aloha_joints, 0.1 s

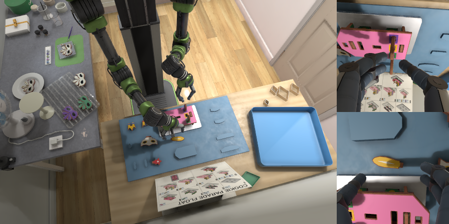R joints -21 20 87 39 -81 105, 595 52 96, 22 10 -97, 7 -99 -9, 93, tips 0 -56 146, 12 54 147, -12 55 147. L joints -26 -7 136 -51 -114 -84, 431 162 185, 42 -3 -91, 3 100 -2, 20, tips 0 19 146, 12 -18 147, -12 -18 147. Torso joints 703. Base. Camera 904 -37 1172, -38 8 -92, 23 97 -1
[-0.452, -0.131, 2.368, -0.884, -1.988, -1.472, 0.16, 0.000, 0.019, 0.146, 0.012, -0.018, 0.147, -0.012, -0.018, 0.147, -0.365, 0.344, 1.519, 0.687, -1.407, 1.837, 0.74, 0.000, -0.056, 0.146, 0.012, 0.054, 0.147, -0.012, 0.055, 0.147, 0.703, 0.000, 0.000, 0.000]

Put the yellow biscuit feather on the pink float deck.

[-0.451, -0.131, 2.369, -0.883, -1.988, -1.473, 0.16, 0.000, 0.018, 0.146, 0.012, -0.017, 0.147, -0.012, -0.018, 0.147, -0.405, 0.441, 1.371, 0.593, -1.362, 2.067, 0.74, 0.000, -0.056, 0.146, 0.012, 0.054, 0.147, -0.012, 0.055, 0.147, 0.703, 0.000, 0.000, 0.000]
